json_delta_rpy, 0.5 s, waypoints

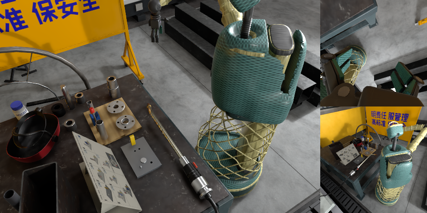R 604 -310 289, 0 0 -100, 0 -100 0, 112. Base. Camera 185 1268 1226, 19 -68 -71, -98 -21 -6

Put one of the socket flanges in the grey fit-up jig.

{"arm": {"position": {"x": 0.6, "y": -0.2, "z": -0.4}, "rotation": {"roll": 0.0, "pitch": -0.1, "yaw": 0.0}}, "base": {"forward": 3.3, "left": 0.5, "turn_left": 17.2}}
